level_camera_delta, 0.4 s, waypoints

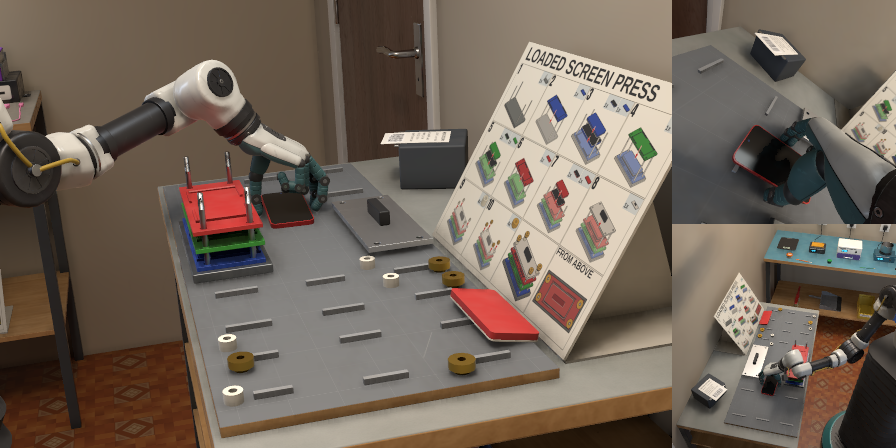R -106 440 1427, -1 100 5, 98 0 19, 74, tips 15 2 125, 24 91 126, 6 91 125, -10 40 66, -21 39 60. Base. Camera 1327, -2 32 95, 100 7 0

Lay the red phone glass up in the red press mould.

R499503500500500500486t500509499i500490499m500489500r500500500l500501499 B500500500
